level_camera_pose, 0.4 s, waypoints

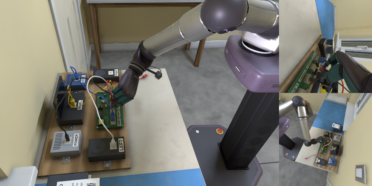R -75 570 565, -71 69 -12, 12 -5 -99, 1, tips 16 35 124, 17 57 126, 6 45 62, -10 43 56, -22 42 51. Base. Camera 656, 2 68 74, 100 -3 0
R481643391429569488512495401001t500500500i500500500m500500500r500500500l500500500 B500500500

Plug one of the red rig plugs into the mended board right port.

R481645391428569491512499401000t501511496i502488496
